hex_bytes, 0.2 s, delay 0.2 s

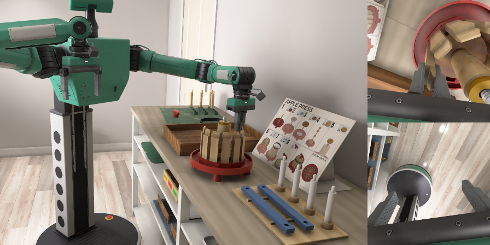R -324 209 1100, 0 100 0, -64 0 -77, 110. L 241 358 1322, 0 100 1, -85 1 -53, 13. Base. Camera 530, 1 26 97, 100 -5 0

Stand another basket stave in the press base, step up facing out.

8008008008008008000007FE7FE85D800800800FFC800800800
